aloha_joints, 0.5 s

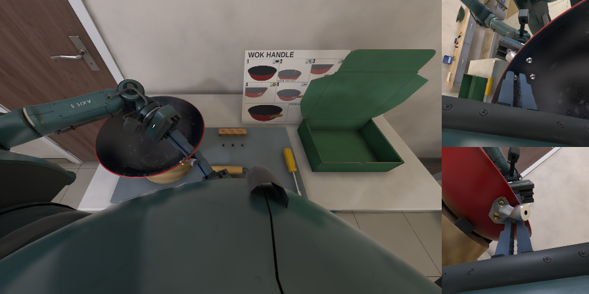R joints 11 13 -73 91 40 42 82, 325 136 965, 54 68 50, -1 -59 81, 7. L joints 48 65 -64 108 -50 73 -157, 331 163 984, -35 -78 -52, -12 59 -80, 8. Torso joints 448. Base. Head 12 55. Camera 100 15 1365, 56 12 -82, 21 -98 0
[0.845, 1.135, -1.114, 1.888, -0.878, 1.278, -2.737, 0.07, 0.184, 0.232, -1.274, 1.594, 0.692, 0.735, 1.424, 0.06, 0.448, 0.000, 0.000, 0.000, 0.210, 0.961]

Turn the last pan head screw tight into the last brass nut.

[0.845, 1.136, -1.113, 1.889, -0.877, 1.275, -2.738, 0.00, 0.227, 0.263, -1.319, 1.631, 0.785, 0.698, 1.647, 0.00, 0.448, 0.000, 0.000, 0.000, 0.210, 0.960]
